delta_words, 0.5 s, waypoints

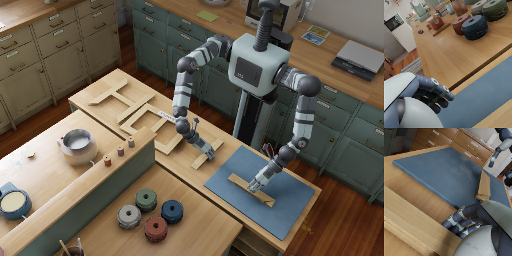R 155 1287 1038, 27 94 19, 76 -8 -64, 47, tips 12 9 104, 17 69 105, 4 70 105, -10 69 102. L 339 1218 818, -30 95 12, 60 9 80, 48, tips 13 -9 105, 18 -69 106, 4 -69 105, -10 -70 102. Base. Camera 1303, 4 73 68, 100 -6 0

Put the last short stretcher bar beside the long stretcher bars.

R right 0 tipaway 0 close 11t500504500i500495500m500494500r500493500 L right 0 open 1t500500500i500500500m500500500r500500500 B500500500
